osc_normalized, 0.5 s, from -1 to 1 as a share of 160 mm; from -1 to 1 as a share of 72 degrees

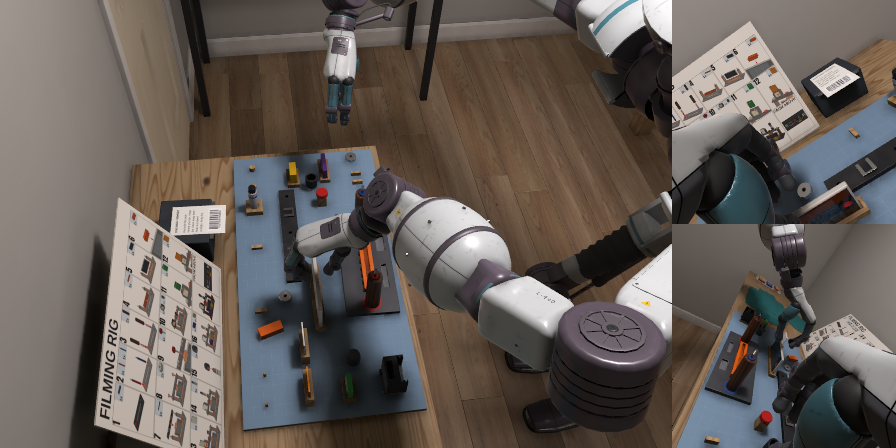R 666 -294 186, 6 20 -98, 28 94 21, 32, tips 21 31 154, 33 84 155, 9 84 154. L 759 69 116, 7 0 -100, -100 1 -7, 25, tips 22 -36 153, 33 -82 154, 9 -81 154. Base. Camera 828 760 1167, -9 -60 -79, -99 13 1

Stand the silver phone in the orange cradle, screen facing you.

[0.000, 0.000, 0.000, 0.000, 0.000, 0.000, 0.45, 0.000, 0.000, 0.000, 0.000, 0.000, 0.000, 0.000, 0.000, 0.000, 0.008, 0.006, -0.034, 0.003, -0.001, 0.000, 0.57, 0.000, 0.000, 0.000, -0.001, 0.006, 0.000, 0.000, 0.007, 0.000, 0.000, 0.000, 0.000]
